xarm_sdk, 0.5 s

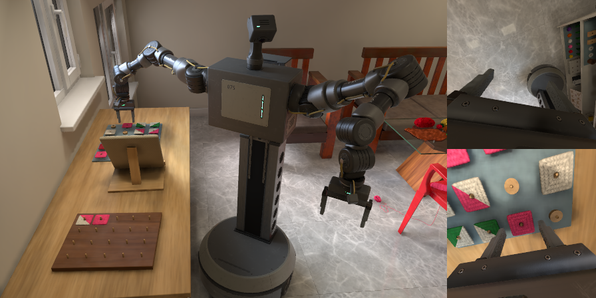R -13 -807 53, 0 0 -100, 54 -84 0, 68. L 447 482 229, 0 0 -100, 0 -100 0, 110. Base. Camera 1340 531 947, -76 -40 -51, -47 88 1
right.set_servo_cartesian([-13.2, -806.8, 52.7, 179.9, -0.2, 32.6])
right.set_gripper_position(524)
left.set_servo_cartesian([446.8, 481.5, 229.3, 180.0, 0.0, 0.0])
left.set_gripper_position(850)
base.move(0.0, 0.0, 0.0)

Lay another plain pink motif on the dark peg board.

right.set_servo_cartesian([-12.9, -806.8, 35.3, 179.9, -0.2, 32.5])
left.set_servo_cartesian([446.8, 481.4, 229.3, 180.0, 0.0, 0.0])
base.move(-0.1, 0.0, 0.0)
